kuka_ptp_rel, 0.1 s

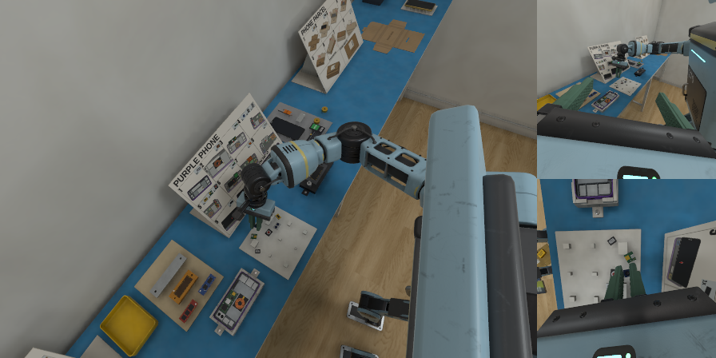R joints 91 39 -73 87 -92 78 -44, 553 -172 913, 2 34 -94, 100 -4 0, 12. L joints 26 47 40 123 -50 86 -42, 340 329 1188, 29 -94 -16, -95 -26 -16, 110. Torso joints 450. Base. Camera 337 77 1760, 24 -44 -87, -95 -31 -10

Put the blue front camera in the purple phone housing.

R: PTP_REL {A1 0.54, A2 -2.34, A3 -0.12, A4 -0.21, A5 -0.39, A6 0.32, A7 3.24}
R: GRIP(9.0)
L: PTP_REL {A1 0.01, A2 0.02, A3 0.01, A4 0.18, A5 -0.01, A6 -0.09, A7 0.12}
